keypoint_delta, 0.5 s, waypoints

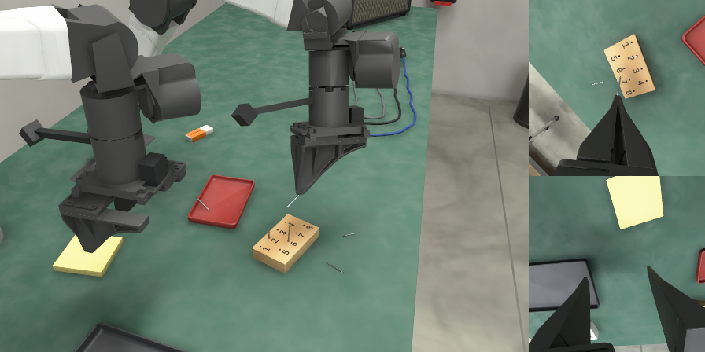R -204 408 476, 1 100 -4, 26 3 96, 75. L 55 417 576, 3 94 -33, -29 33 90, 1. Camera 523, 0 57 82, 100 -1 0

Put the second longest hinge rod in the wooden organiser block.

R500500500500500500500500500 L453507473571489501556493507
